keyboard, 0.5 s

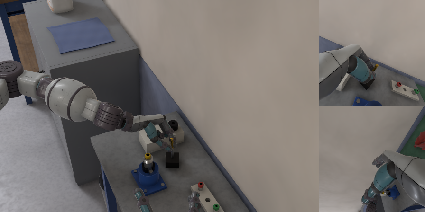R 19 762 541, -11 -17 98, 92 36 16, 119, tips 21 -14 152, 30 130 154, 6 130 155. L 40 1027 959, 63 62 -48, -60 0 -80, 0, tips 21 -43 153, 25 -67 155, 9 -55 80. Base. Camera 1123, 0 66 75, 100 0 0

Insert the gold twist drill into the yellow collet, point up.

L> a26 r98 s24 k2 e2 j2
